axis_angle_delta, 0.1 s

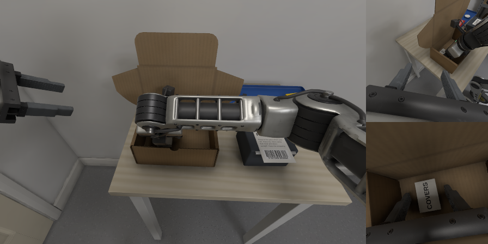R 459 71 24, 47 0 -88, 1 -100 0, 74. L 402 275 203, 55 -56 -62, -80 -57 -20, 64. Base. Head 2 46. Camera 120 3 434, 69 3 -72, 4 -100 0

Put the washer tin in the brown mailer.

right position: -1.0 0.0 3.4
left position: 0.0 0.0 0.0
